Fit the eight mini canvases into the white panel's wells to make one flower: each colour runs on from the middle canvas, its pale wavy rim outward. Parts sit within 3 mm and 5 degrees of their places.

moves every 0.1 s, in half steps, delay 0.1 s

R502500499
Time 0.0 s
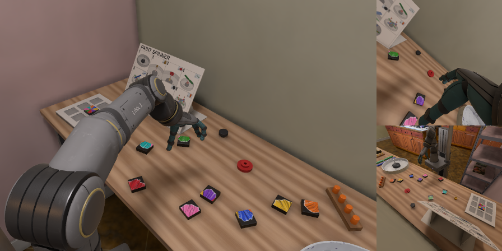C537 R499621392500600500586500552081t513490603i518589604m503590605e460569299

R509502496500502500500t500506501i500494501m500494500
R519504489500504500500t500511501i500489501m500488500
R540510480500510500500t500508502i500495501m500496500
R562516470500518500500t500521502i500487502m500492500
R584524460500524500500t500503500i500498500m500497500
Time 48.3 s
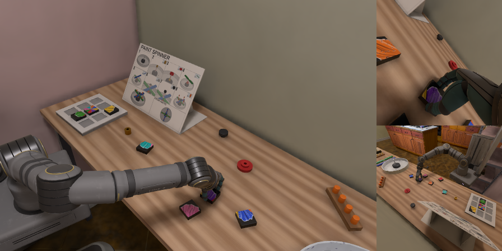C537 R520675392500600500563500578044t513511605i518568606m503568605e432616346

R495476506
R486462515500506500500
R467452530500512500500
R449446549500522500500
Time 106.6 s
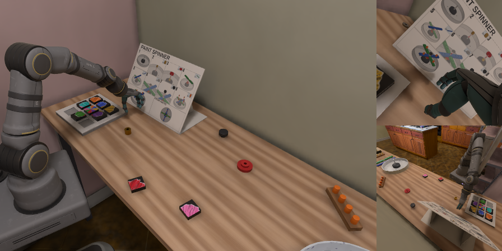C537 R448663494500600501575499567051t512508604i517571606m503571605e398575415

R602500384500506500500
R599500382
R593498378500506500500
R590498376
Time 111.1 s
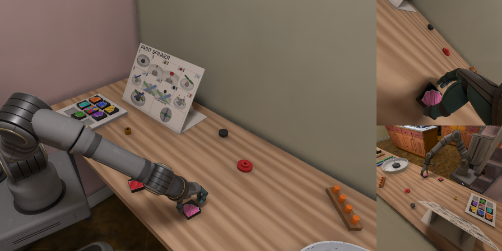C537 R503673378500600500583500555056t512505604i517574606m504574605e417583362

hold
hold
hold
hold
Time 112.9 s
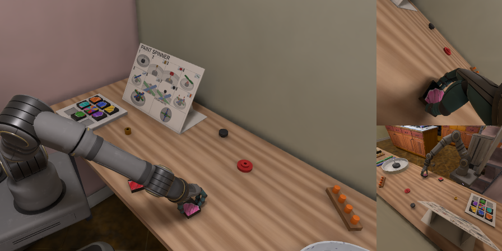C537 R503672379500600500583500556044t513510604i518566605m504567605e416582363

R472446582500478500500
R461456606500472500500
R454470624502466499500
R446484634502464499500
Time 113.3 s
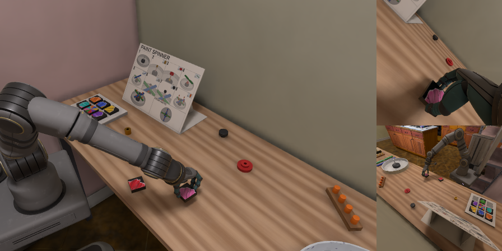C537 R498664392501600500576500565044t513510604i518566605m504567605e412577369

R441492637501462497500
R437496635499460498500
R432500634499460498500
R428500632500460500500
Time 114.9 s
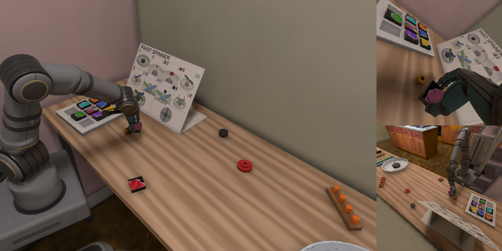C537 R445663469506600500497500600044t513510604i518566605m504567605e410573390

R381498588499458498500
R378498583499458498500
R376500580499460498500
R372500575497460499500
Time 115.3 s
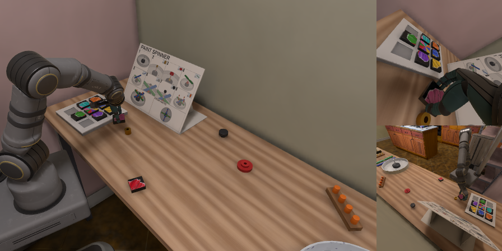C537 R429663482507600500477502597044t513510604i518566605m504567605e411574395

R370500572497460499500
R367498567497460499500
R364498564499460498500
R364498559499460498500
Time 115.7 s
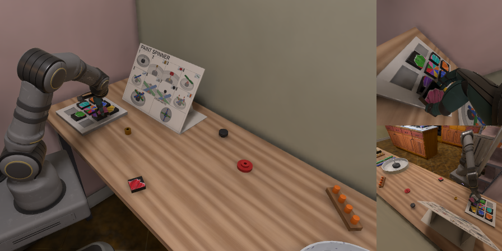C537 R406663495507600500454504589044t513510604i518566605m504567605e412576407

R363500555499462498500
R372502546497464499500
R383504538497468499500
R407506530499474498500
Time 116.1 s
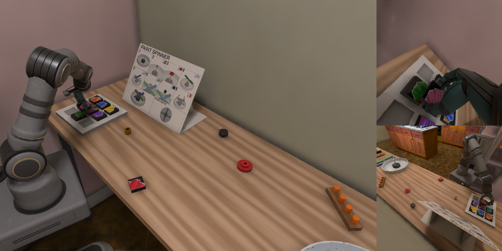C537 R387663503509600500438505578044t513510604i518566605m504567605e410579415

R428510522500482500500
R452514516500488500500
R471514508
R488512503
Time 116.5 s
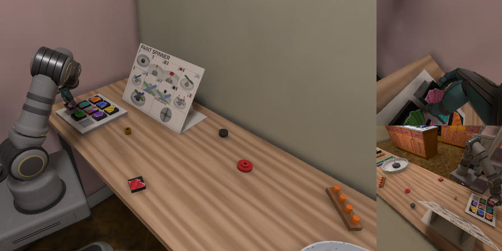C537 R373664507509600500429506570044t513510604i518566605m504567605e408582422

R496508501
hold
hold
hold
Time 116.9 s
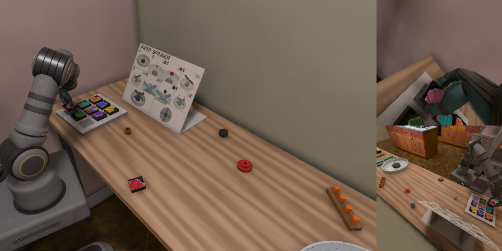C537 R372666508509600500428506569044t513510604i518566605m504567605e408583424

hold
hold
hold
R502498496
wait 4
R503498498
hold
hold
hold
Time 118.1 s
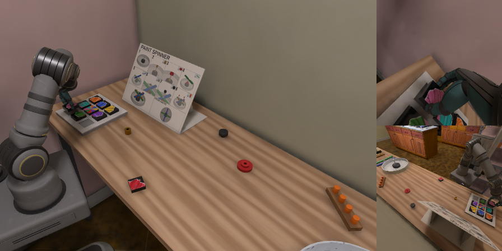C537 R372666508509600500428506569044t513510604i518566605m504567605e408583424

R502508499
R503518501
R503524501
R501524502
R500518500499502503500
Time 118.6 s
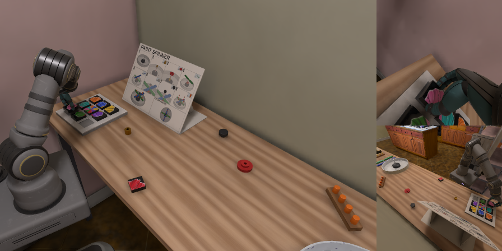C537 R372668508509600500428506569044t513510604i518566605m504567605e408583425

R497512499499500506500
R502508499501500512500
R504506499500500517500
R506504498501500516500
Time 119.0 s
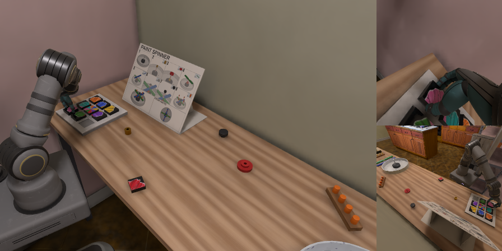C537 R371671508507600500428505569044t513510604i518566605m504567605e410585426

hold
R502500499501500504500
R502500499
hold
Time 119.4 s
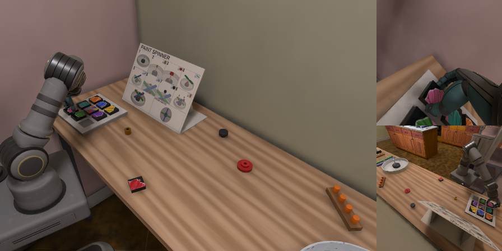C537 R372672508500600500428500569044t513510604i518566605m504567605e414587426

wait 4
Rt501508499i499495499m500498500
R502498499t499500500i500499500m500499500
Rt500499500i500501500m500501500
R503498498t500498500i500502500m500502500
R503496498t500498500i500502500m500503500
R503494498i500502500
R502484499
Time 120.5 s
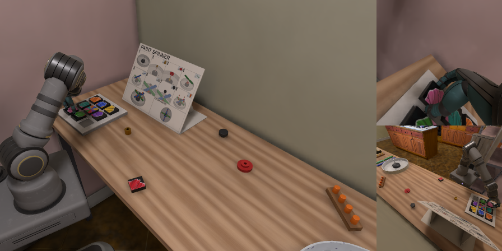C537 R372672508500600500428500570049t512508604i518569605m504570605e414587426

R502474496i500502500
R511462488500502500500
R521458474t500501500
R541462453500504500500
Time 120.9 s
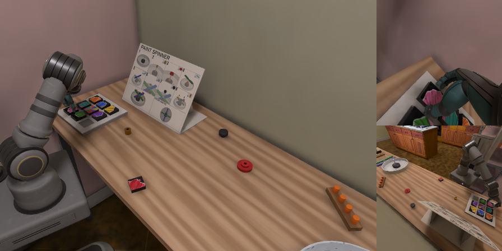C537 R373668507500600500428500570051t512507604i518571605m504570605e414584423

R557474432500508500500
R576486409500510500500
R588494394500512500500
R596498386498512501500
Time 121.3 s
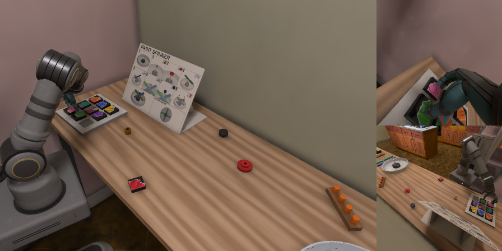C537 R382663496500600500431500573051t512508604i518571605m504570605e416579409

R598500382498512501500
R599500382498512501500
R597500380500512500500
R599500379499512498500
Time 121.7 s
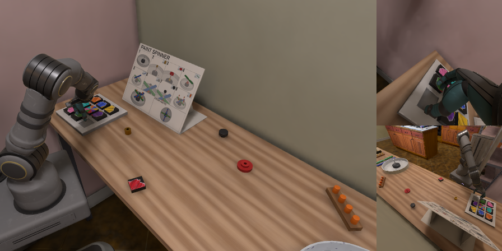C537 R395663481499600500436499577051t512508604i518571605m504570605e417576395

R600500381499512498500
R600500381497512499500
R599498382498512501500
R600498381498514501500e468520401
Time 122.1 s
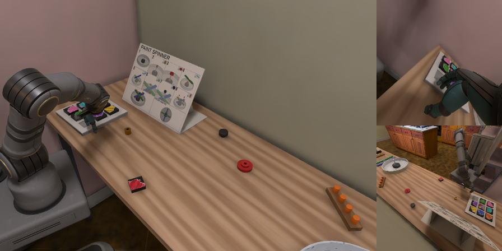C537 R412664459500600500442500581051t512508604i518571605m504570605e415578371

R600498381500514500500e463522411
R600500381500514500500e461520422
R600500381499512498500
R601500382499512498500
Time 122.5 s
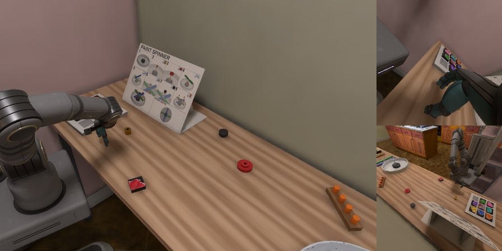C537 R426664443499600501448499585051t512508604i518571605m504570605e411581360

R601500382499512498500
R601502382498512501500
R600504381498514501500
R593508388498512501500
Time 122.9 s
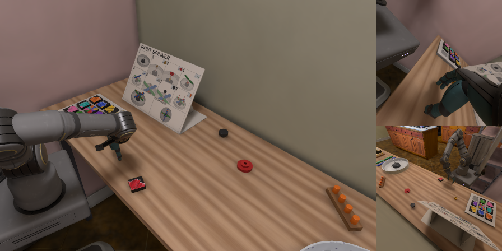C537 R443664422500600501454499589051t512508604i518571605m504570605e407586350

R584512399497512499500
R568516419
R553518439499506498500
R536514461499504498500
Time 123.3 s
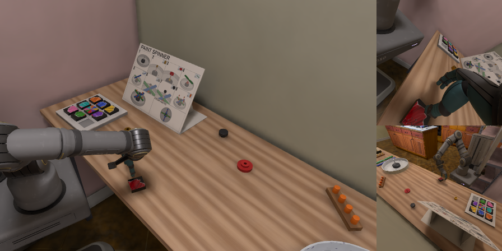C537 R455665408500600501459499591051t512508604i518571605m504570605e407589347

R524510474
hold
hold
hold
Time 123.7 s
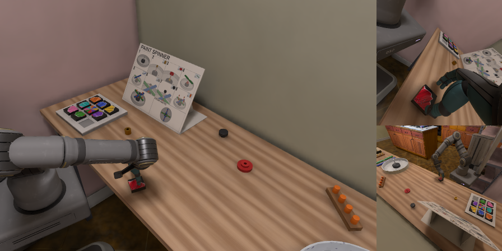C537 R459667403500600500461500592051t512508604i518571605m504570605e409591346

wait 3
R501500502
R499502503
hold
hold
R501500502
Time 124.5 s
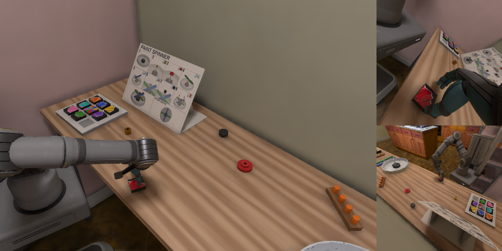C537 R460667403500600500461500592051t512508604i518571605m504570605e409591346

hold
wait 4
R500510500t500497500i500503500m500503500
R500522500
R497532499m500503500
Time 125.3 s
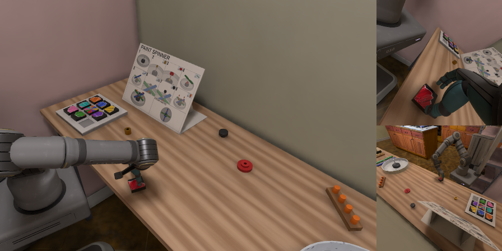C537 R460669403500600500461500592054t512506604i518573605m504572605e410591346

R497538499501502502500
R500532500
R500526500
hold
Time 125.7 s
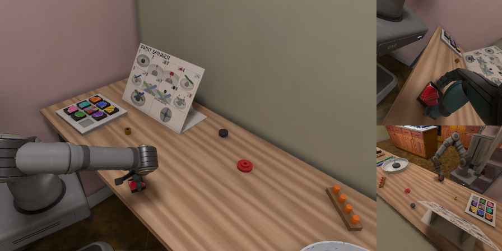C537 R459673403500600501461499592056t512505604i518574605m504574605e411593345

hold
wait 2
Rt500503500i500497500m500497500
Rt500505500i500495500m500495500
hold
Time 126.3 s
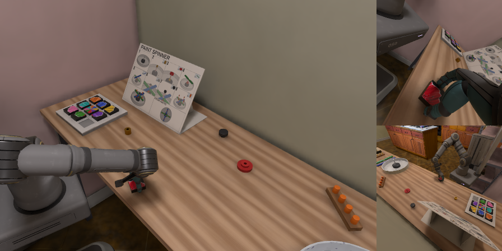C537 R459675403500600501462499592054t512506604i518572605m504572605e412593345

Rt500505500i500495500m500495500
Rt500505500i500495500m500495500
Rt500501500i500499500m500499500
Rt501507500i500497500m500499500
Rt501513498i500494499m500498499
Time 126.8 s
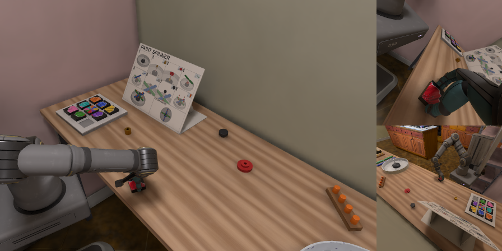C537 R459675403500600501462499592045t513511604i518568605m504568605e412593345

Rt501516498i500491499m500496499
R501492502m500495499
R503484505t501515498i500489499m500493499
R506470523498508501500
R508458548498516501500
R513448583498530501500
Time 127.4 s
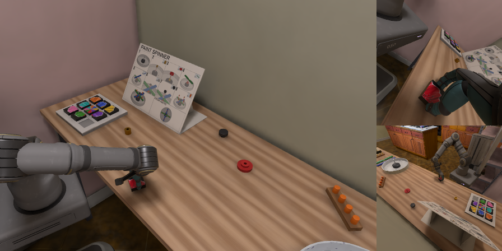C537 R459673404500600501462499593044t513511604i518567605m504568605e411592345

R516448608500540500500
R517456624501548502500
R516470630501550502500
R512484627501552502500
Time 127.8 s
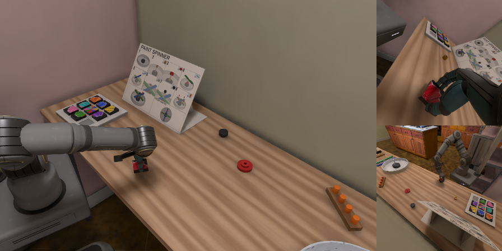C537 R462664421499600500484500599044t513511604i518567605m504568605e412585355

R508492625501554502500
R505498620501554502500
R500498616500554500500
R498500610498554501500
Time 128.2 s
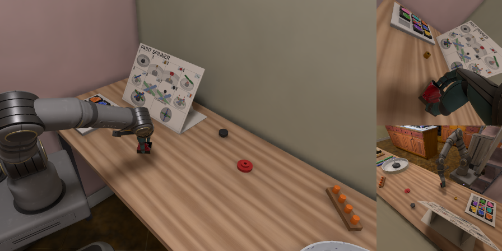C537 R463663438498600500509500600044t513511604i518567605m504568605e414580364

R495500605498554501500
R490502599498554501500
R487500594500552500500
R484498586500550500500
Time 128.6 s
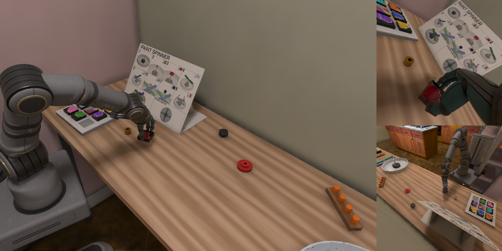C537 R462663455496600499537503593044t513511604i518567605m504568605e412574381

R481496578500548500500
R478494573500548500500
R474494571500548500500
R470494569500550500500
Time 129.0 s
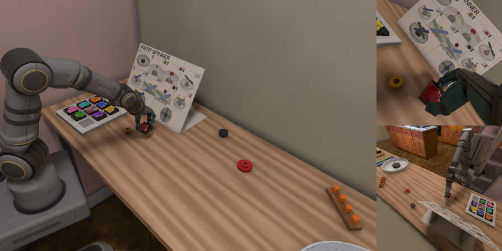C537 R459664468495600499561504579044t513511604i518567605m504568605e406572396

R465496565500552500500
R461498560498554501500
R459498557499554498500
R456498552497554499500
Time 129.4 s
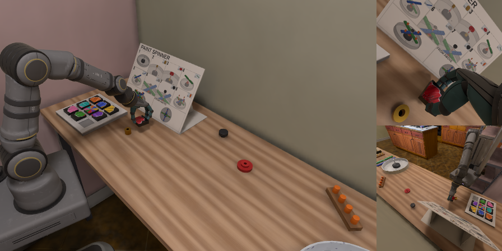C537 R454663478494600499580505560044t513511604i518567605m504568605e402572405

R449496547497554499500
R445498540498554501500
R442498535498554501500
R440500529498554501500
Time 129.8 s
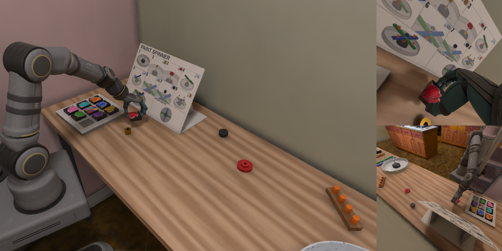C537 R446663486494600499594506534044t513511604i518567605m504568605e400574413

R436500524496554501500
R430500519496554501500
R427498514497552502500
R424500509497552502500
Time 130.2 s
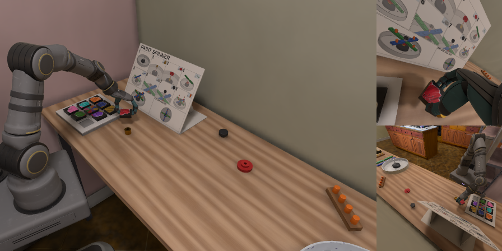C537 R436663491494600500600506505044t513511604i518567605m504568605e398577419

R420500504497552502500e490520536
R417500499496552501500
R413498494496552501500
R409500487495552503500
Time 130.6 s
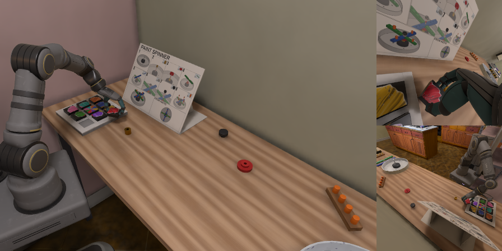C537 R424663492493600500597507476044t513511604i518567605m504568605e396580425

R405502482495554503500
R405506478495552503500
R407510477494548502500
R418514476496542501500
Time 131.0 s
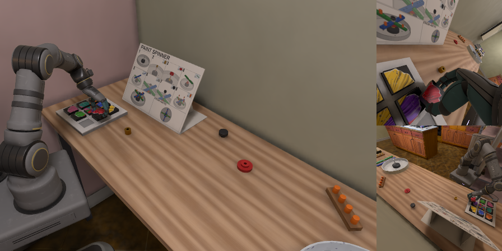C537 R409663490492600500586507449044t513511604i518567605m504568605e393582429

R432514479497534502500
R455514484498522501500
R477510491498512501500
R492506496
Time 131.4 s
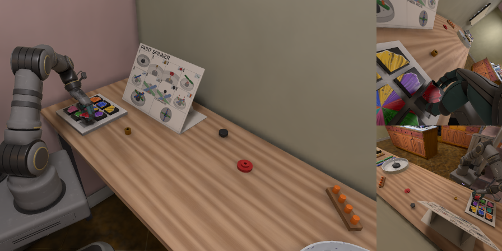C537 R397666487491600500574506433044t513511604i518567605m504568605e390584432

hold
hold
R502500499
hold
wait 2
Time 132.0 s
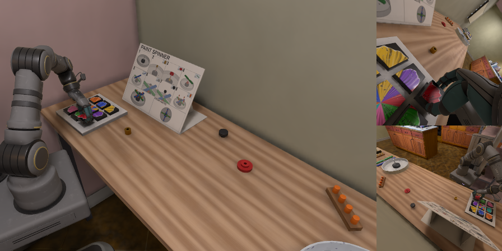C537 R395667486491600499572506431044t513511604i518567605m504568605e389584432

hold
hold
R502498496
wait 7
R500508500
R500516500
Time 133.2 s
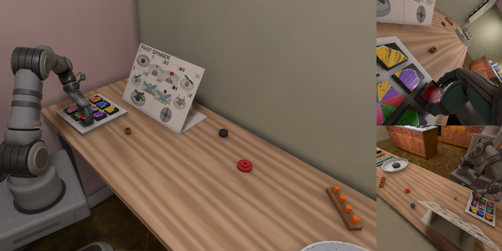C537 R395667486491600499572506431044t513511604i518567605m504568605e389584432

R500522500502500499500
R500520500
R504514499501500497500
R504510499499500496500
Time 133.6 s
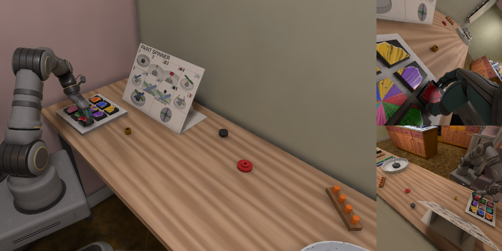C537 R395670486492600500572506431044t513511604i518567605m504568605e389585433

R504508499499500488500
R500508500500500483500t500516498i499489499m501494499
R497506499501500484500
hold
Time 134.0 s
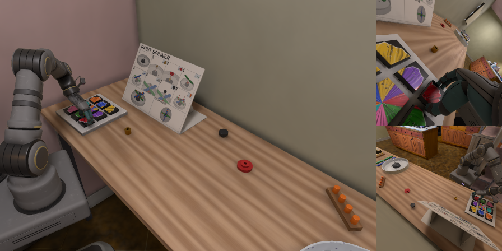C537 R395671486498600499572501431044t512511604i518567606m504567605e388586434

hold
hold
R502500499500500500500
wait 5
Rt500508499i500495499m500497499
R502498499t500501500i500500501m500499500
Rt500499500i500501500m500501500
Rt500498500i500502500m500502500
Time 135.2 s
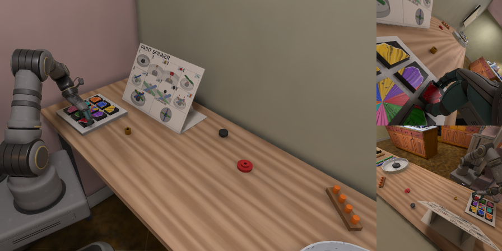C537 R395671486501600500572499431046t512510605i518568606m504568605e387587435

R500498500t500498500i500502500m500502500
R500494500t500498500i500502500m500502500
R500486500
R502474499
R502466499
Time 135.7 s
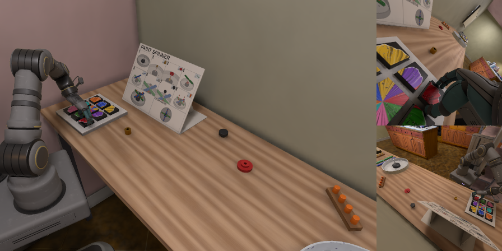C537 R395670486501600500572499431051t512508605i518570606m504571605e387586435

R502462499
R502470499m499500500
Rt500501500
hold
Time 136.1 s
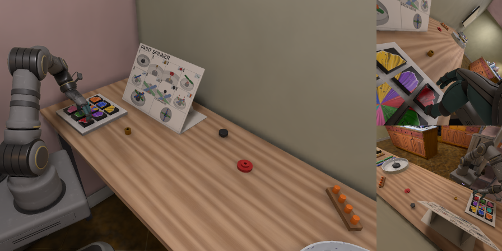C537 R395665486501600500572499431051t512507605i518571606m504571605e387584433

hold
hold
R497482499500494500500t500497500i500503499m500503500
R491466501500486500500t500491500i500509499m500509500
R479452505500474500500t500486500i500513500m500513500
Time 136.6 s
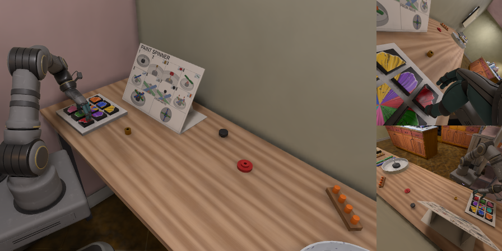C537 R395664486501600500573499432053t512507605i518572605m503572605e387584432

R468446507500462500500i500511500m500511500
R462434509500454500500
R462424509501452502500
R467426508499458503500
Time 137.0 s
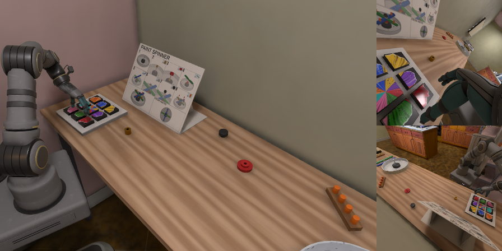C537 R391656487501600500584499445077t512494605i518584605m503584605e385581428

R475438505498466501500
R483458504500478500500
R489472502500486500500
hold
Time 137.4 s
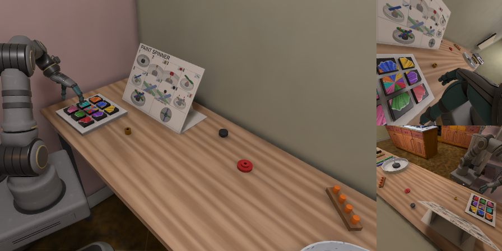C537 R386646488500600500593500463078t512494604i518584605m503584605e384578424

hold
hold
hold
hold
